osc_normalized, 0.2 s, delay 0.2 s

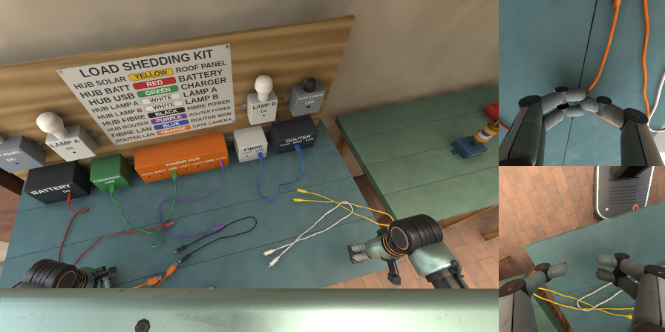R 265 -338 78, 0 0 -100, 0 100 0, 37, tips 0 -27 130, 12 26 131, -12 26 131. L 188 421 10, 0 0 -100, -92 -39 0, 0, tips 0 6 129, 12 -3 130, -12 -3 130. Base. Head 0 58. Camera 119 0 817, 52 0 -85, 0 -100 0

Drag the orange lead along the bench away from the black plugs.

[0.001, 0.002, 0.001, 0.000, 0.000, 0.000, 0.42, 0.000, 0.000, 0.000, 0.000, 0.000, 0.000, 0.000, 0.000, 0.000, -0.014, 0.033, 0.001, 0.000, 0.001, -0.004, 0.99, 0.000, 0.000, 0.000, 0.000, 0.000, 0.000, 0.000, 0.000, 0.000, 0.000, 0.000, 0.000, 0.000, 0.000]
